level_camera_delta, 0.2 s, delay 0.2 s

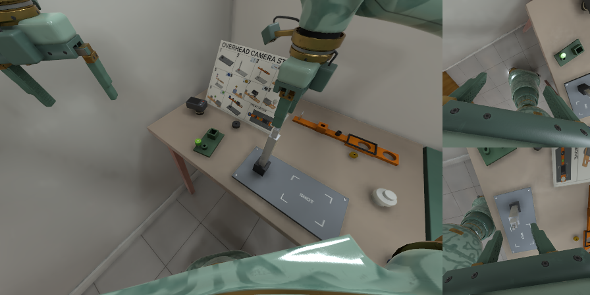R 142 218 263, 0 100 -1, 63 1 78, 55. L -286 172 265, 0 100 0, 98 0 19, 110. Base. Camera 472, 0 79 61, 100 0 0

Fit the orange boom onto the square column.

R567497534500499500500 L500500500 B500500500
